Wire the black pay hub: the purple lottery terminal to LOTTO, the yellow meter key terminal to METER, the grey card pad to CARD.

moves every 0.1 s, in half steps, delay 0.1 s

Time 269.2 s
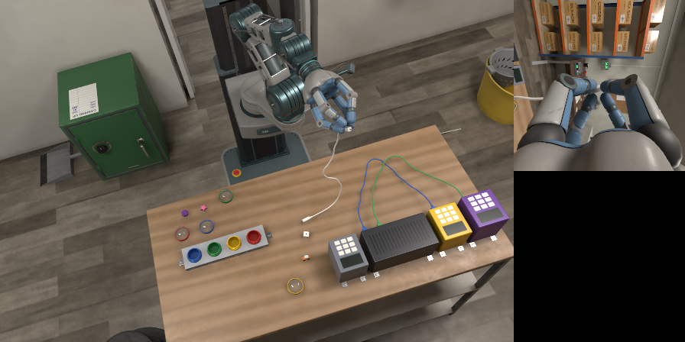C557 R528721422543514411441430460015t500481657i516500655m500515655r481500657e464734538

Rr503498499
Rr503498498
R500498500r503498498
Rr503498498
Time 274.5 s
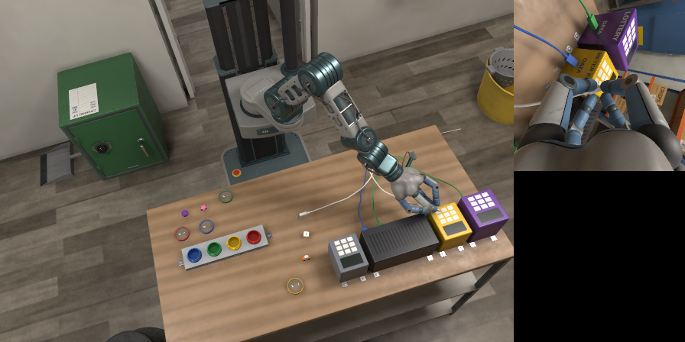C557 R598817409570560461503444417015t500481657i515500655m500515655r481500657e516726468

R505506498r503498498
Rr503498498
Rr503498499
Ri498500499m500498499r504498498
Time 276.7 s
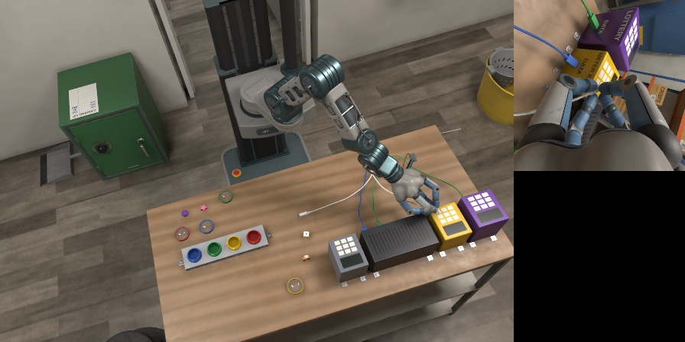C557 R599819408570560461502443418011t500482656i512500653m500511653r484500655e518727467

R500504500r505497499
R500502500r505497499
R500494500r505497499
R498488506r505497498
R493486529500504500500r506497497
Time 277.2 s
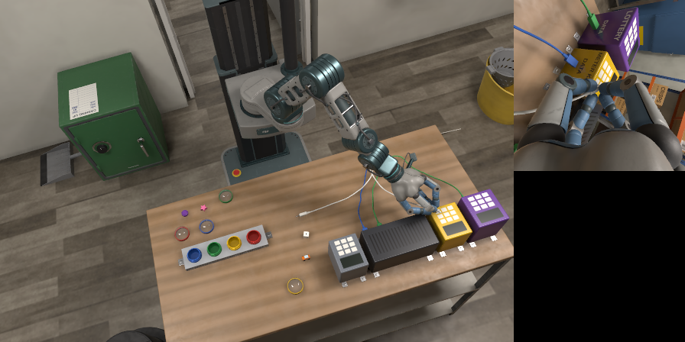C557 R599818409570560461503444417011t500482656i512500653m500511653r483500657e517726467

R485488554500510500500t501504498i501500501m500502501r503497498
R481494566500522500500t500503499i502500502m500503502r502498499
R475500563500534500500t500504499i501500501m500501501r504498499
R469508557498540499500t500504498i499500499m500499499r506498497
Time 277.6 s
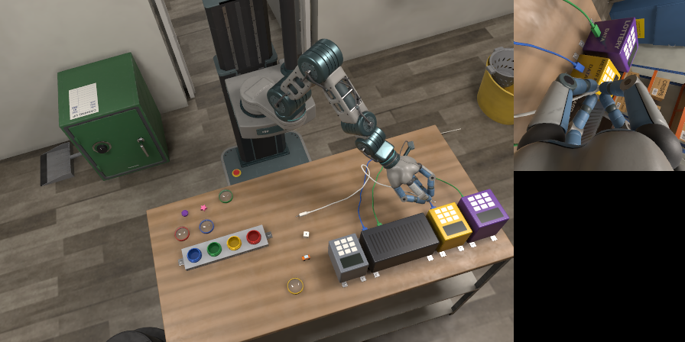C557 R595816419565560454494444417013t500482656i513500655m500513654r482500657e517722476

R466514549497542501500t500505498i497500499m500497499r507497497
R463524535499542502500t501506497i497500498m500497498r508497496
R461530523500542500500r508497497
R459540512500542500500m500498499r508497496
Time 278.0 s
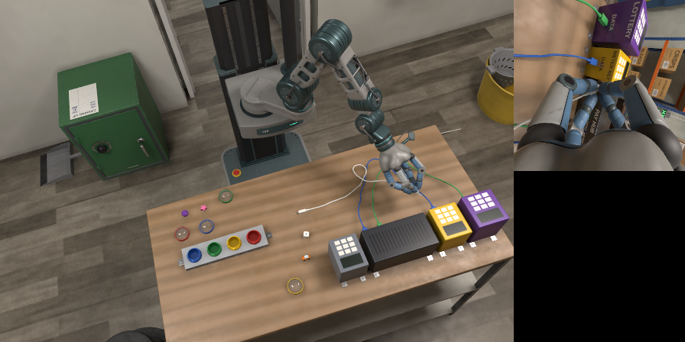C557 R588820428549560437471444423011t500482656i512500654m500512653r482500656e525720493

R464544499497540501500r508497496
R476552480497536501500t501505498r507497497
R486554464499530502500r507497497
R497546458500518500500r507497497
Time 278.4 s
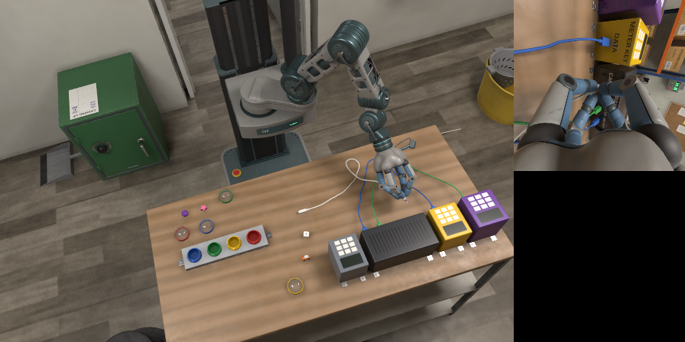C557 R581830426531560426452443433011t500482656i512500653m500512653r482500656e538726497

R504532463r507497496
R505516476r507497496
Rt500504498i500500501m500499500r505497497
Rt500502499i503500502m500503502r502498500
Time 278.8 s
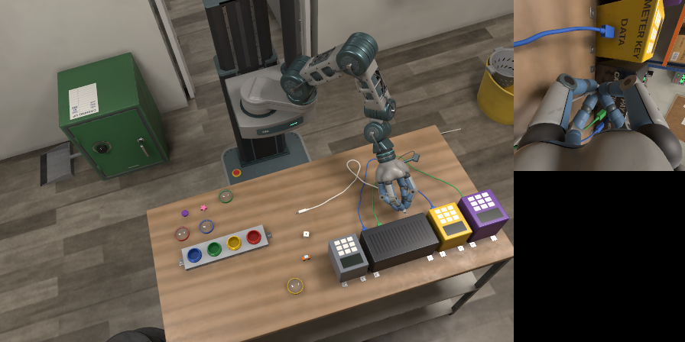C557 R581835419527560425448443436011t500482656i512500653m500512653r482500656e545733492

Ri504500502m500504502r501498500
Rr502498499
Rr503498499
R501500498r503498499
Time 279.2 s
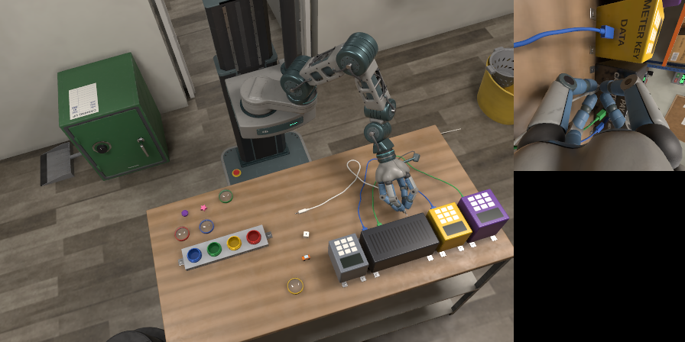C557 R581835419527560425448443436014t500482656i515500655m500515655r481500657e545733492

R509502488504502506500t500502499r503498499
R516502481507504509500r503498498
R515502478r503498498
R509500482501500503500r503498499
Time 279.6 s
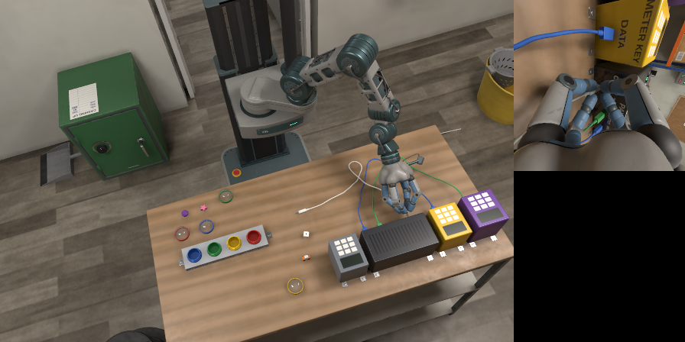C557 R583836417524563426449443435015t500481656i516500655m500515655r481500657e545734491

R505500487r503498499
R504500489r503498499
R504500491r503498499
R502500490r503498499
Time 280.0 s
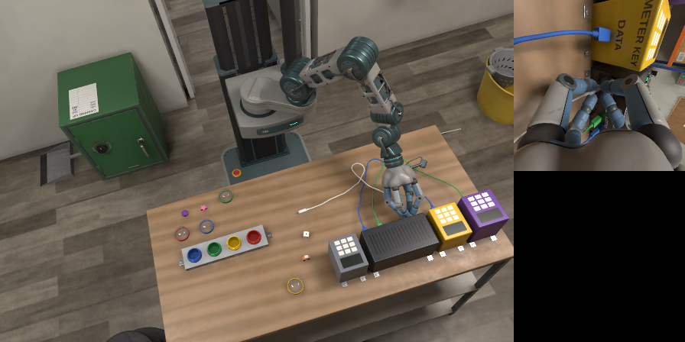C557 R585836414523563426450443435015t500481656i516500655m500515655r481500657e545735489

R503498488r503498499
R503500488i499500499m500499499r505498498
R501500492t500501500i501500500m500501500r504498499
Rt500502500i499500500m500499500r504498498
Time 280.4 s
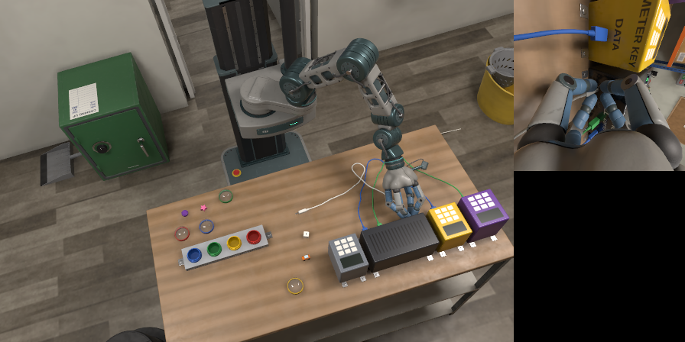C557 R585836412524563426450443435014t500482656i515500655m500515655r481500657e545735488

Ri499500500m500499500r505498498
Rt500503499i497500499m500498499r507498497
Rt500504498i497500498m500497498r508498496
R499500502t500505498i496500498m500496498r509498496
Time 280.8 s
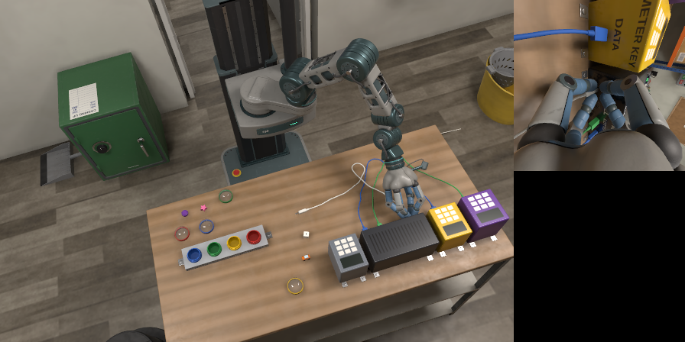C557 R585836412524563426450443435014t500481657i514500655m500514655r482500657e545735488

R497500507m500496498r509498495
R496500516500502500500t500504498i499500500m500499500r507498497
R493500523501506498500t500502499i503500502m500503502r503498499
R494510528500510496500t500501499i504500502m500504502r502498499
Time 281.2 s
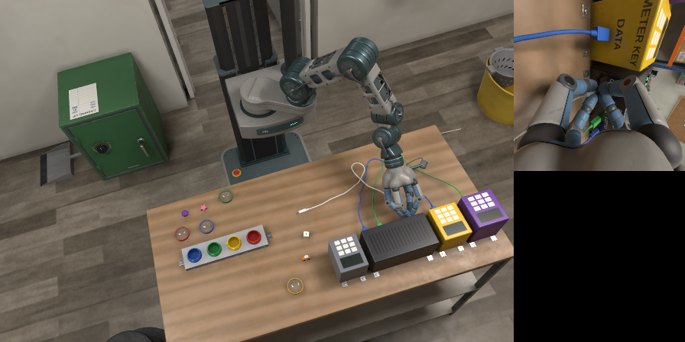C557 R584836414523563426449443435011t500482657i512500654m500512654r482500656e545735489

R494520528500514496500r502498499
R496528522501514498500r503498498
R497530514501510498500r503498499
R497528507r503498499
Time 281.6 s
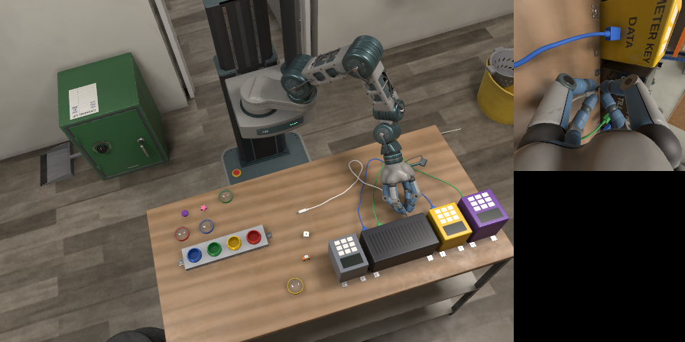C557 R583840419518563425442445440015t500481656i515500656m500515655r481500657e549737493

R499520502500502500500r503498499
R500512500r503498499
Rr503498499
Rr503498499
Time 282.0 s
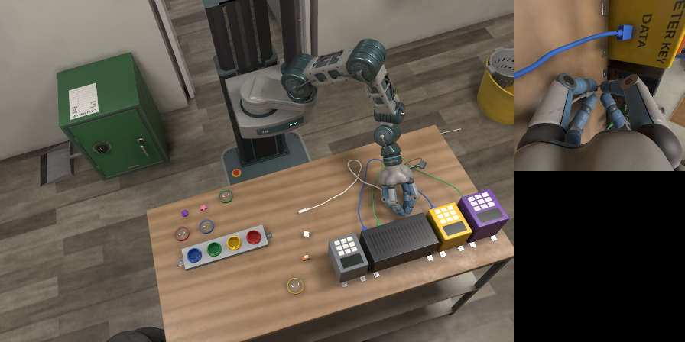C557 R583844420517563424441445441015t500481656i516500656m500516655r481500657e552741493

Rr503498499
Rr503498499
Rr503498499
Rr503498499
Rr503498498
Rr503498498
Rr503498499
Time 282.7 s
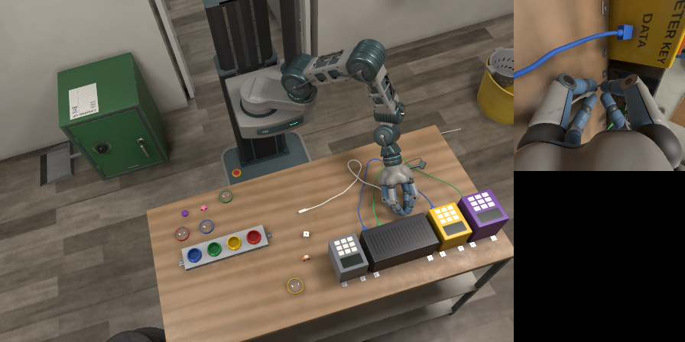C557 R583844420517563424441445441015t500481656i516500656m500516655r481500657e552741493

Rr503498499
Rr503498499
Rr503498499
Rt500501500r502499499
Rr501500500
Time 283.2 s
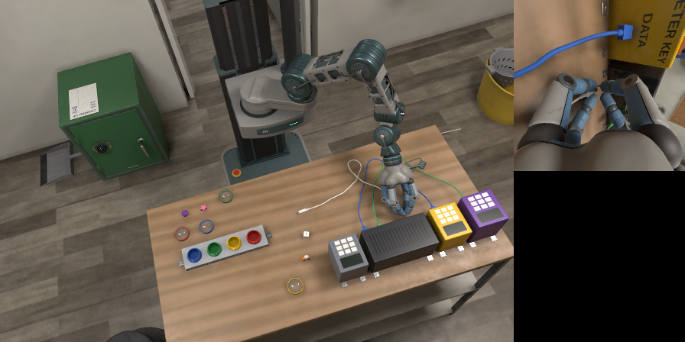C557 R583844420517563424441445441015t500481656i516500656m500516655r481500657e552741493

Rt500499500i501500500m500501500r499500500
Rt500496500i504500500m500504500r496500500
Rt500495500i506500500m500506500r495500500
hold
